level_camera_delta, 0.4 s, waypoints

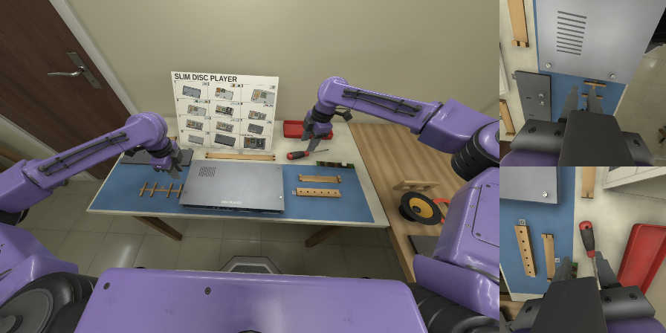R 228 484 445, -5 100 -2, -21 1 98, 46. L -261 505 322, 0 100 0, -8 0 -100, 20. Base. Head 2 55. Camera 590, 0 82 57, 100 0 0

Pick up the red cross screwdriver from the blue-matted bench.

R510520519501496500500 L500500500 B500500500
